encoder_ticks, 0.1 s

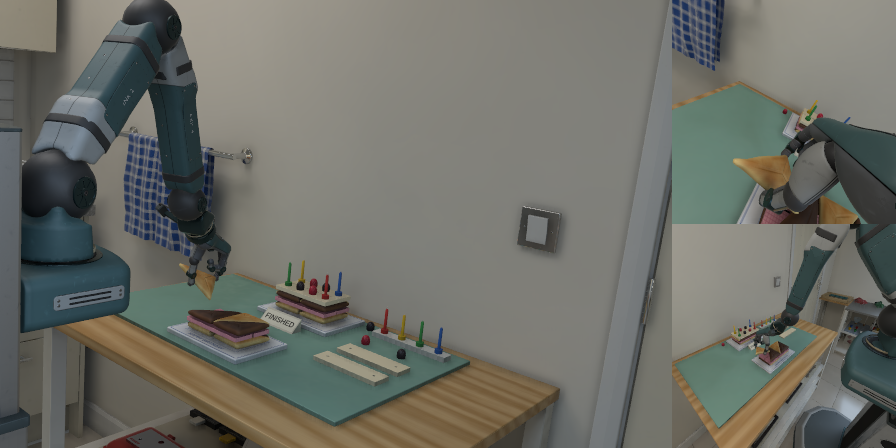R joints -19 33 130 -23 27, 514 186 127, 1 29 -96, 100 -4 0, 34, tips 15 12 125, 15 78 125, 6 43 71. Torso joints 721. Base. Camera -469 -996 572, 76 63 -19, 65 -75 10
1833,2424,3524,1785,2355,34,15,12,125,15,78,125,6,43,71,721,0,0,2048

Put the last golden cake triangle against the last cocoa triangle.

1833,2427,3514,1775,2187,30,15,14,125,15,76,125,6,43,72,721,0,0,2048
